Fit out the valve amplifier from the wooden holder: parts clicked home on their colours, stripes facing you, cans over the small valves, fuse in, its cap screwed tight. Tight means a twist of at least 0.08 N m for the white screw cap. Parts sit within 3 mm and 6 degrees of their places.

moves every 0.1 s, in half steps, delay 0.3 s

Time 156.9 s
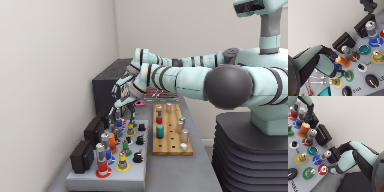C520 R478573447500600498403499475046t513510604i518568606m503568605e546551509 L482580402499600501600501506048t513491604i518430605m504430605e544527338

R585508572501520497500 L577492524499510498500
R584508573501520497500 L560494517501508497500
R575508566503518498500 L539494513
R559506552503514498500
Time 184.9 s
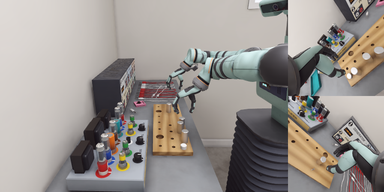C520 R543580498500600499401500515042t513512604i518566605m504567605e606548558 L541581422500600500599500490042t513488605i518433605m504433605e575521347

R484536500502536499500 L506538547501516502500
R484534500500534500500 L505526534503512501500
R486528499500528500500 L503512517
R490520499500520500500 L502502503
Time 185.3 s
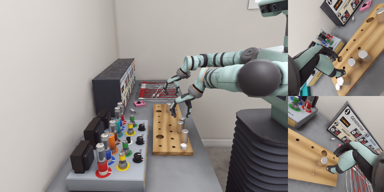C520 R539588498500600500407500538042t513512604i518566605m504567605e599552552 L540591434500600499597500476042t513488605i518433605m504433605e569530357

R497510499501512502500
hold
hold
hold
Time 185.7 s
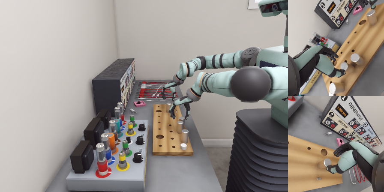C520 R535596498501600500419501559042t513512604i518566605m504567605e595554547 L541597440500600500595500470042t513488605i518433605m504433605e568534360

hold
hold
R500496500
hold
hold
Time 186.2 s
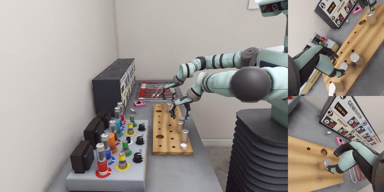C520 R535597498500600500421500562042t513512604i518566605m504567605e594555547 L541597440500600500595500470042t513488605i518433605m504433605e568534360

hold
R505518497 L502516499
R506538499 L502536499498502501500
R504542500 L502542499
R503536498 L502536499500500500500
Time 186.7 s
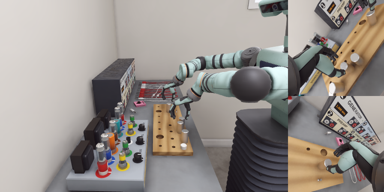C520 R534597499500600500421500561042t513512604i518566605m504567605e594555547 L541597440500600500595500470042t513488605i518433605m504433605e568534360

R503520498 L502520499
R502504499 L502504499
hold
Rt500503500i500497500m500497500 Lt500497500i500503500m500503500
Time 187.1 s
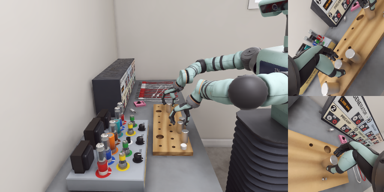C520 R535606499500600500421500561042t513512604i518566605m504567605e596560547 L541606440500600500595500469042t513488605i518433605m504433605e568540361

Rt500505500i500495500m500495500 Lt500495500i500505500m500505500
Rt500505500i500495500m500495500 Lt500495500m500505500
Rt500504500i500495500m500495500 Lt500495500i500504500m500505500
Rt500504500i500495500m500495500 Lt500496500i500504500m500505500
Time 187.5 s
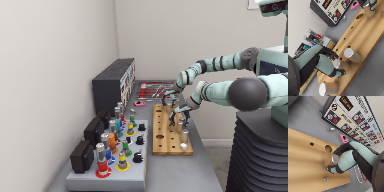C520 R535607499500600500421500561041t513512604i518566605m504566605e596560546 L541607440500600500595500469041t513487605i518434605m504434605e568541361

Ri500495500m500495500 Lt500496500i500504500m500505500
Rt500504500i500495500m500495500 Lt500496500i500504500m500505500
Rt500504500i500495500m500495500 Lt500495500i500504500m500505500
Rt500499500i500501500m500494500 Lt500500499i500504500m500501500
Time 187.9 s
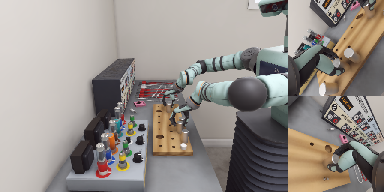C520 R535607499500600500421500561029t513518604i518559605m504560605e596560546 L541607440500600500595500469030t513482605i518439605m504440605e568541361

Rt500503499i500498499m500499499 Lt500496499i500501500m500501499
Rt500508499i500495499m500499499 Lt501491498i499503499m500502499
Ri500496499m500500499 Lt501490498
R503492498t500507499m500498499 L503494498i500505499m500503499
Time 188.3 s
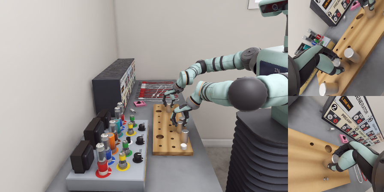C520 R535607499500600500421500561024t513518605i518556606m504555606e596560546 L541606440500600500595500469025t513480605i518443605m504444606e568541361

R503472498i500496499 L503474498i500505499
R502450492 L501450493m500504499
R502436462 L494436464
R505434431 L485434433
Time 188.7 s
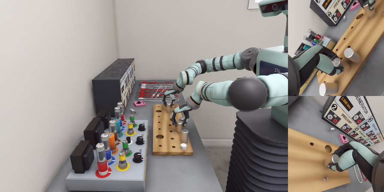C520 R535607499500600500421500561023t513520605i518556605m504556605e596560547 L541606440500600500595500469023t513479604i518442605m503444605e568541361

R504436413 L480436415
R505438406t501507499i499495499 L481442408e539460421
R505440406499498498500 L482442409e544460427
R505444410t501508498m500497499e458418428 L480444415
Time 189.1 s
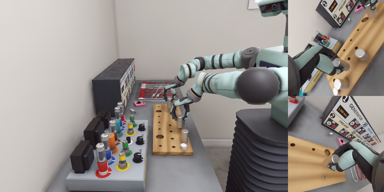C520 R535595491500600500421500561023t513520605i518556605m504555605e590553542 L539594433500600500595500469023t513479604i518442605m503444605e570533353

R506452428500500500500i500494499e470416437 L485454431
R506464449 L491466450
R503480473 L495478475t499492499
hold
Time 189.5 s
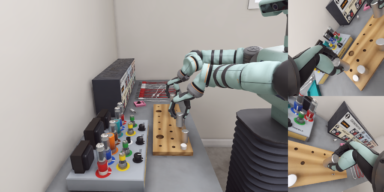C520 R536582471500600500421500561023t513520605i517556605m504555605e579539527 L534582413500600500595500469023t513479604i518442605m503444605e580524336

hold
hold
hold
hold
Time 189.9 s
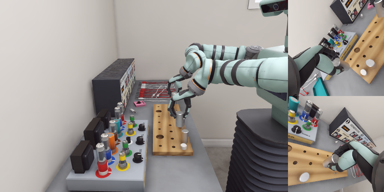C520 R536578463500600501421500561023t513520604i518555606m504555605e577532520 L533577406500600500595500469023t513479605i518442605m503444605e585522331

B502502500
B510509500
B520520500
B529529499
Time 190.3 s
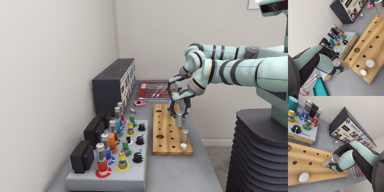C520 R536578463500600500421500561023t513520604i518555606m504555605e577532521 L533577406500600500595500469023t512479605i518442605m503444606e585522331

B537535499
B541539500
B542541500
L508494502 B540539499
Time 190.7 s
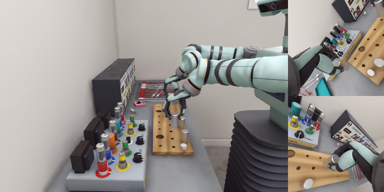C520 R529578457500600500421500561023t513520604i518555606m504555605e568532513 L525577400499600499595500469023t512479605i518442605m503444606e576522324

B535534499
B527526500
R508494507 B518518500
hold
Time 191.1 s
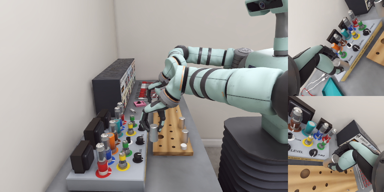C520 R508578439500600500421500561023t513520604i518555606m504555605e549532497 L504578382500600500595500469023t512479605i518442605m503444606e557522307

hold
hold
hold
hold
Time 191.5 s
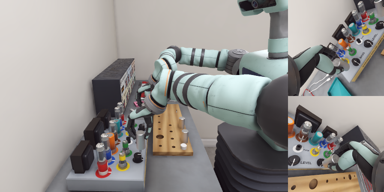C520 R499578431500600501421500561023t513520604i518555606m504555605e541531490 L495578374500600500595500469023t512479605i518442605m503444606e548522299

hold
hold
hold
hold
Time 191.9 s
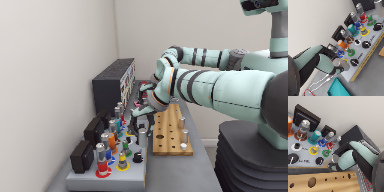C520 R501578433500600500421500561023t513520604i518555606m504555605e541532489 L497577375500600500595500469023t512479605i518442605m503444606e548522300

hold
R485492515498498501500 L474488503
R465488528497496504500 L443482504501502502500
R449484544497496504500 L426486507
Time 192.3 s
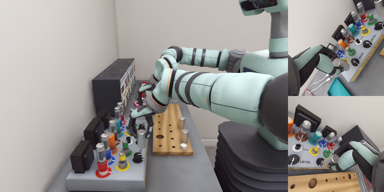C520 R500578432500600500421500561023t513520604i518555606m504555605e541532489 L496578375500600500595500469023t512479605i518442605m503444606e548522299

R440482552496496505500 L426494507
R447494548497496506500 L455516505499500503500
R461508537498496505500 L488534502
R481522520 L502524499
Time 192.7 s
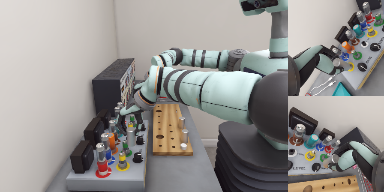C520 R495576436499600499420500560023t513520604i518555606m504555605e542535493 L488576375500600500595500468023t512479605i518443605m503444606e545523303

R496530505e503536501 Lt501492498
R502520499 L502498499501500502500
hold
R503498501
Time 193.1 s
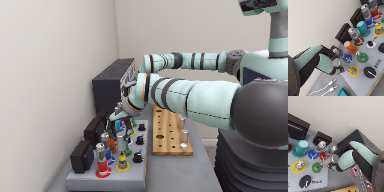C520 R484578446496600497418499557023t513520604i518555606m504555605e544541497 L479581376499600500595501468023t512479605i518443605m503444606e542527306

hold
R503498501498500501500
R502506499 L504502495
R503514498 L503512494
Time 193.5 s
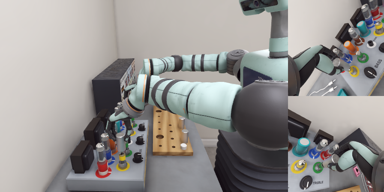C520 R484581446496600497418499557023t513520604i518555606m504555605e544544497 L479581376498600500595502468023t513479605i518442605m503444606e542527306

R504524500 L502522495
R503530501 L502530499
R502532499 L503534501
R503532501 L503534501
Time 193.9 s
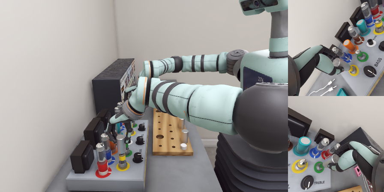C520 R484584445496600496418499557023t513520604i518555606m504555605e544545497 L480583375498600500595502468023t513479605i518442605m503444606e543528305

R503530501 L503530501
R503524501 L503524501
R503518501 L504520500
R503514501 L504516500
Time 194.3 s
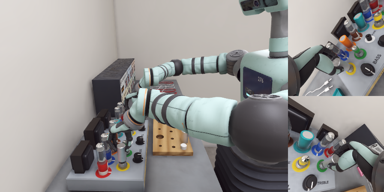C520 R483591446496600496418499557023t513520604i518555606m504555605e545550497 L479591375498600500595502468023t513479605i518442605m503444606e542532305

R503506501 L503508501
hold
R503500501
Ri499494498m500499500
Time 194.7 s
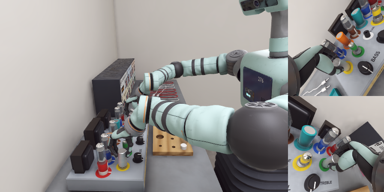C520 R483596446496600496418499557023t513520604i518555606m504555605e545553497 L480596375498600500595502468023t513479605i518442605m503444606e542535305

L503494501
L503470501
L501438502
L501412502498502501500
L503404505498506501500e505450504
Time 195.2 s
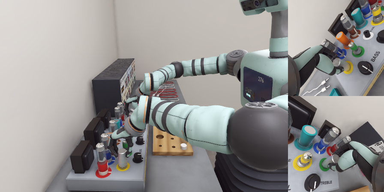C520 R483596445496600496418499557023t513520604i517555605m504555605e545553497 L480595375498600500595502468023t513479605i518442605m503444606e542535305

L504430516500518500500
L504462528500530500500
L504482532500536500500
L503490530500536500500
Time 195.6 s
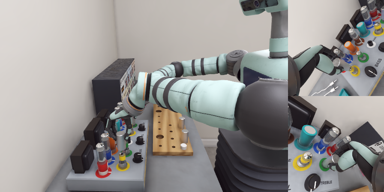C520 R484596445496600496418499557023t513520604i517555605m504555605e545553497 L480577376497600500593502464023t513479605i518442605m503444606e543526305

L504494532500536500500
L505494534502536499500
L504494532503536501500
L504494532501536502500
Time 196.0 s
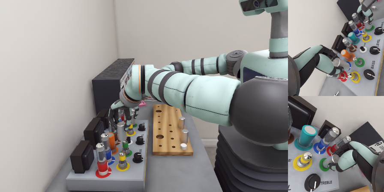C520 R484596445496600496418499557023t513520604i517555605m504555605e545553497 L480574382498600500580502440023t513479605i518442605m503444606e542526307

L505502529500534500500
L505514525500530500500
L503530517500518500500
L503540505
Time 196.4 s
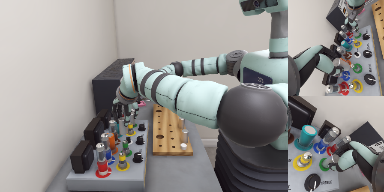C520 R484596445496600496418499557023t513520604i517555605m504555605e545553497 L481573390498600502561502421023t513479605i518442605m503444606e539530311

L503524501
L502506499
hold
hold
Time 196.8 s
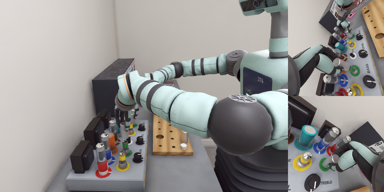C520 R484596445496600496418499557023t513520604i517555605m504555605e545553497 L481581392499600502552502414023t513479605i518442605m503444606e537535313

L501510502501500502500
L501524502
L501534502
Rt499508498m500498499 L503538501
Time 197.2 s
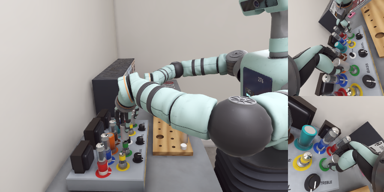C520 R484596446496600496418499557023t513520604i517555605m504555605e545553497 L481581392498600502552502414023t513479605i518442605m503444606e537536313

L503538501498500501500
L503536501
L502530499
L502520499e498510505
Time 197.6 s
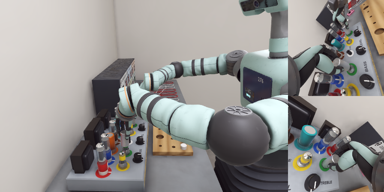C520 R484596445496600496418499557023t513520604i517555605m503555605e545553497 L481590392498600502552503414023t513479605i518442605m503444606e537540313

L503508501e498502505
hold
hold
hold
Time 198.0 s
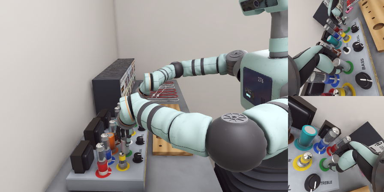C520 R483596445496600496418499557023t512519604i517555605m503555605e545553497 L480596392498600502552503414023t513479605i518442605m503444606e537544314

Rt500504499i500497499m500499500
Rt500499500i500499500m500499500
Ri500501500m500501500
Rt500499500i500502500m500502500
Rt500498500i500503500m500503500
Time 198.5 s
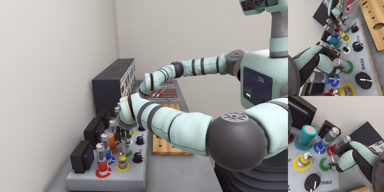C520 R484596445496600496418499557023t512519604i517555605m503555605e545553497 L481596392498600502552503414023t513479605i518442605m503444606e537544314

Rt500497500i500503500m500504500
Rt500495500i500507500m500508500
Rt500497500
Rt500499500
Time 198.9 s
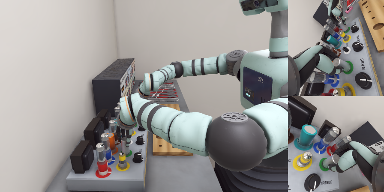C520 R484596446496600496418499557027t512517604i517557605m503557605e545553497 L481596392498600502552503414023t513479605i518443605m503444605e537544314

hold
R502484499
R502460499
R503456498502500499500
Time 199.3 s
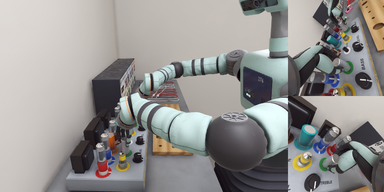C520 R484596446496600496418499557038t512514604i517564605m503564605e545553497 L481596392498600502552503414023t513479605i518443605m503444605e537543314

R505470497506500494500
R503484498507500492500 Lt499492498
hold
hold
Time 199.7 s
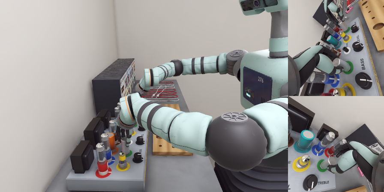C520 R484590445496600497418499557038t512514604i517564605m503565605e545550497 L481596392498600502552503414023t513479605i518443605m503444605e537543314

hold
Rt501505500i500495500m500494500
Rt501511500i500489500m500489500
Rt500512500i500488500m500488500
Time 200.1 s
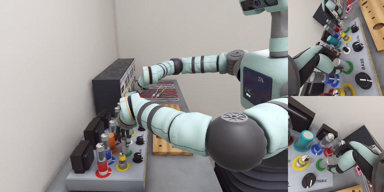C520 R484589445500600500418500557038t512514604i517564605m503565605e544548495 L481596392498600502552503414023t512479604i518443605m503444605e537543314

Rt500510500i500489500m500490500
Rt500505501i500494500
hold
Rt500501500
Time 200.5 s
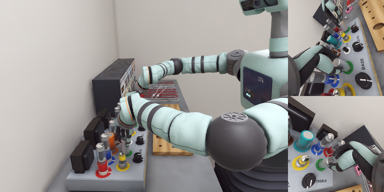C520 R484589445500600500418500557020t513522604i517555605m503555605e544548495 L481596392498600502552503414023t512479604i518443605m503444606e537543314

Rt500506498i500496499m500497499
R503502498t500502500i500499500m500499500
R503510498
R503518501i500502500m500501500
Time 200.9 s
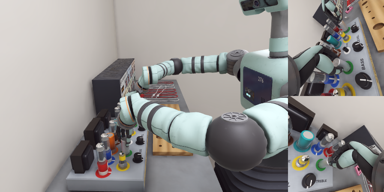C520 R484589445500600500418500557009t513528605i517549605m503550605e544548495 L481596392498600502552503414023t512479604i518443605m503444605e537543314

R503526501m500501500 Lt501492499i500505499
R503532501
R501530502
Rm500501501
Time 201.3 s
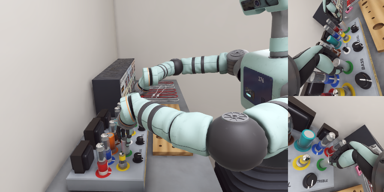C520 R484590445499600500418499557006t512529605i517548605m503548605e544549495 L481596392498600502552503414023t512479604i518443605m503444606e537543314

Ri501502501
R501522502t501501499
R501508502i501502502m500501502
R501502502
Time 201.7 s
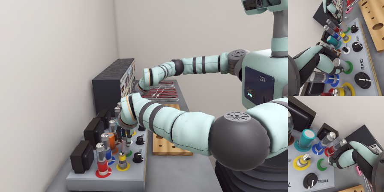C520 R484590445498600500418499557007t512529605i517548604m503549604e544550495 L481596392497600502552503414023t512479605i518443605m503444606e537544314

R503502501i500503502m500502502 L501498502
Ri500505501
R503502501m500503501
Rt500500501m500503501
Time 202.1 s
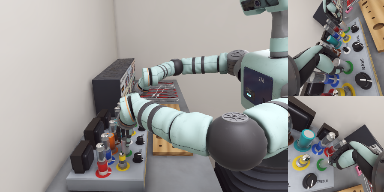C520 R484590445499600500418500557005t513529604i518547605m504547605e544549495 L481596392498600502552503414023t512479605i518443605m503444605e537544314

R503488501t500494501i500511501m500510501
R503462501t500488500i500518500m500517500
R513446507500492500500t500484500i500517499m500517499 L503482501
R531448515500480500500t500487500i500509499m500510499 L503454501
R544462521500472500500 L504422503
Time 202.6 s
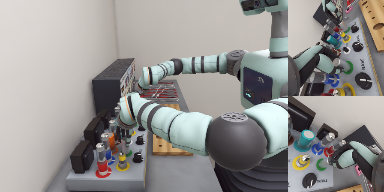C520 R484588445500600500418500557015t513527605i518555606m504554606e544548495 L481596392498600502552502414023t512479605i518443605m503444605e537544314

R549478526500468500500 L504402507500498500500
R550490527500466500500 L505414534500490500500
R550494527500464500500 L508448573500476500500
R548496528499466498500 L510476600500466500500
